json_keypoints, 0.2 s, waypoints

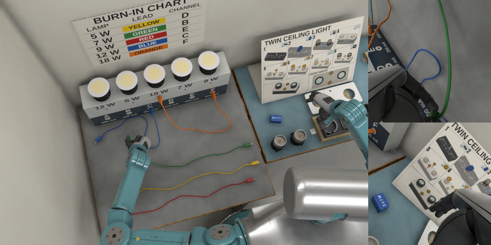R 443 -271 154, -8 0 -100, 100 0 -8, 96, tips 15 -12 123, 21 106 124, 4 106 125. L 551 439 69, 55 56 -62, -40 83 39, 0, tips 3 -36 122, 18 -53 123, 7 -45 63. Base. Camera 63 342 1445, 35 -9 -93, -27 -96 -1
{"right": {"points": [452.2, -270.8, 273.3, 385.2, -270.5, 158.1, 500.9, -270.5, 149.3], "thumb": [15.0, -12.0, 123.1], "index": [21.2, 105.6, 124.3], "middle": [4.0, 106.3, 125.3]}, "left": {"points": [484.6, 372.6, 143.4, 546.5, 447.6, 72.5, 554.5, 431.0, 64.7], "thumb": [2.9, -36.4, 121.7], "index": [18.4, -53.4, 123.3], "middle": [6.8, -45.2, 62.7]}, "base": [0.0, 0.0, 0.000]}

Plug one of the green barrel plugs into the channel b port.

{"right": {"points": [450.5, -270.6, 273.1, 384.9, -270.9, 157.1, 500.7, -271.0, 149.7]}, "left": {"points": [498.2, 368.7, 142.1, 568.9, 435.8, 71.5, 573.9, 418.5, 62.8], "thumb": [13.1, -56.2, 115.1], "index": [19.8, -37.1, 115.4], "middle": [6.8, -44.3, 63.6]}, "base": [-0.5, 0.4, 0.000]}
